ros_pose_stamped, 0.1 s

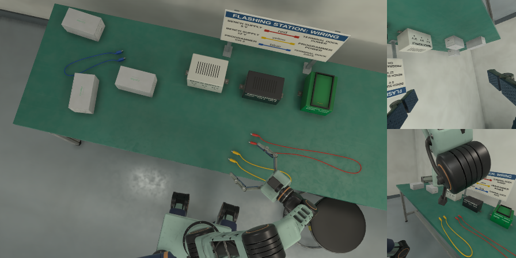R 364 -85 1056, 52 81 -28, -85 52 -8, 138. Base. Camera 177 65 2317, 20 5 -98, 22 -98 0
pose: {position: {x: 0.3639, y: -0.0848, z: 1.0560}, orientation: {x: -0.415, y: 0.685, z: 0.265, w: 0.537}}
gripper: {position: 0.1380}
base: {forward: 0.0000, left: 0.0000, turn_left: 0.000}

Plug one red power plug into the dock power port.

pose: {position: {x: 0.3679, y: -0.0890, z: 1.0470}, orientation: {x: -0.479, y: 0.652, z: 0.232, w: 0.541}}
